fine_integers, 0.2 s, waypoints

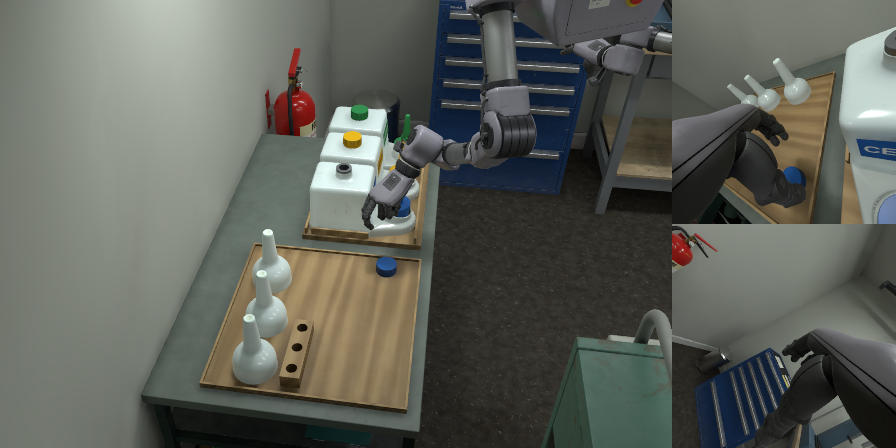R 309 -300 329, 56 -32 -77, 83 26 49, 96, tips 15 -12 123, 26 105 124, 5 106 125, -16 106 122, -40 102 103. L 81 420 143, 0 0 -100, 22 -98 0, 66, tips 15 -6 124, 24 -87 126, 5 -88 125, -11 -40 66, -27 -38 59. Base. Camera -1146 997 1234, 73 -27 -63, -36 -93 -1
30915,-30031,32940,15783,18759,1570,9600,1502,-1207,12306,2592,10544,12443,500,10635,12532,-1610,10621,12173,-3973,10203,10318,8131,41952,14346,-31191,-3409,-35,6638,1537,-611,12420,2417,-8731,12552,500,-8766,12529,-1130,-3996,6571,-2707,-3769,5926,0,0,0

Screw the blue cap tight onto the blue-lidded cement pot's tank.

30911,-30016,32935,15785,18761,1573,9600,1499,-1201,12307,2592,10539,12445,500,10631,12533,-1610,10615,12175,-3972,10200,10320,6491,42147,12346,-30773,-6115,-29,6662,1544,-580,12419,2400,-8750,12551,500,-8754,12532,-1142,-3987,6571,-2724,-3716,5947,-11,-17,1
